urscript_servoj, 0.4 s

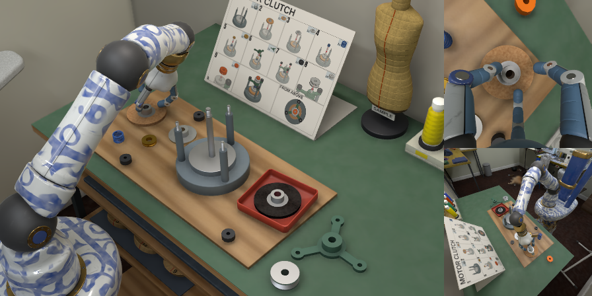R joints 4 47 33 79 6 57 0, 557 275 851, -12 47 -87, 96 28 1, 55, tips 0 -36 147, 31 18 147, -31 18 147. Torso joints 427. Base. Camera -227 -881 1872, 50 56 -66, 71 -70 -5
servoj([0.0646, 0.8256, 0.5822, 1.3712, 0.1094, 0.9879, 0.0043])
rq_move(156)
set_thumb([0.000, -0.036, 0.147])
set_index([0.031, 0.018, 0.147])
set_middle([-0.031, 0.018, 0.147])
set_torso([0.427])
set_base([0.000, 0.000, 0.0000])

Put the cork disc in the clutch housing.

servoj([0.0595, 0.8555, 0.5741, 1.3786, 0.1038, 0.9534, -0.0088])
rq_move(168)
set_thumb([0.000, -0.030, 0.147])
set_index([0.027, 0.016, 0.147])
set_middle([-0.025, 0.015, 0.147])
